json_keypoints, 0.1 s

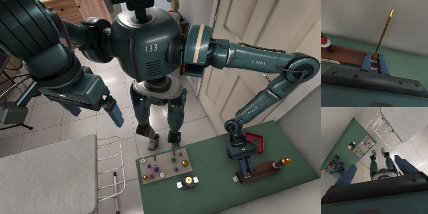R 415 25 1321, 0 0 -100, 0 -100 0, 110. L 323 519 892, 75 45 -49, 52 -85 0, 17. Base. Camera 538 243 1609, -52 -22 -82, -29 96 -8
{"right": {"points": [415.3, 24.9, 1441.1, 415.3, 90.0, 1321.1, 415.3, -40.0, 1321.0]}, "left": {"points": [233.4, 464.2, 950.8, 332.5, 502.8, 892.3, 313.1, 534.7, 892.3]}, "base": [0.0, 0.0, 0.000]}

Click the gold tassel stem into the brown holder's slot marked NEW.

{"right": {"points": [415.5, 24.7, 1440.9, 415.5, 89.8, 1321.0, 415.5, -40.2, 1320.9]}, "left": {"points": [233.4, 463.3, 939.3, 328.0, 508.8, 880.4, 317.6, 525.9, 880.4]}}
